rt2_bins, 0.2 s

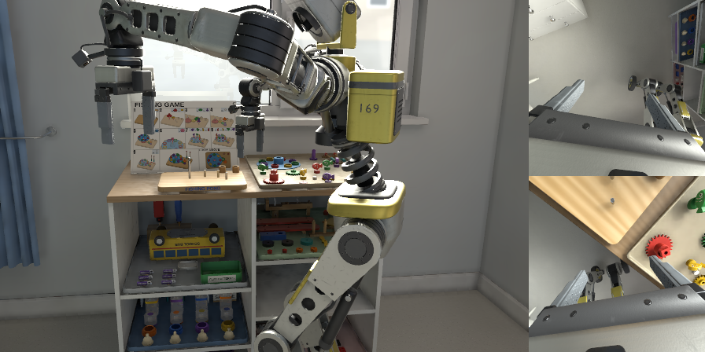R 367 -230 897, 0 0 -100, -14 -99 0, 110. L 309 466 1061, 0 0 -100, 0 -100 0, 110. Base. Camera -246 1175 1197, 36 -90 -24, -93 -37 1

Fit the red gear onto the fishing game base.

0 122 112 124 128 128 111 93 128 128 128 128 128 128 0 128 128 128
